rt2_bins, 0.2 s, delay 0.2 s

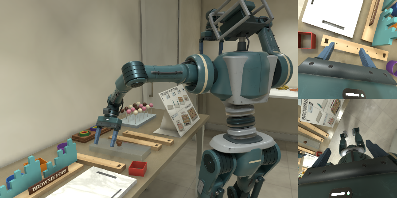R 288 2 501, 0 0 -100, 0 -100 0, 110. L 120 639 109, -41 33 -85, 63 78 0, 77. Base. Camera -875 698 527, 94 -26 -21, -27 -96 -2

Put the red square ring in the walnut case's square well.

0 128 128 128 128 128 128 0 128 128 128 128 128 128 76 122 122 140
